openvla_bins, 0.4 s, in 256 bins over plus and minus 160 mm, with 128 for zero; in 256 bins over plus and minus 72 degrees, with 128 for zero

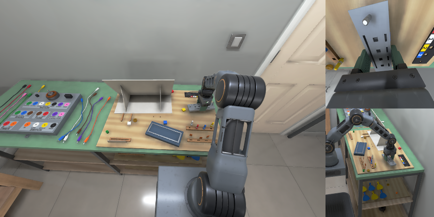R 256 -18 804, 0 65 76, -11 -76 64, 51. Base. Head 2 50. Camera 661, 0 -64 -77

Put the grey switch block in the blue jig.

106 134 92 128 89 83 112 128 128 128 128 128
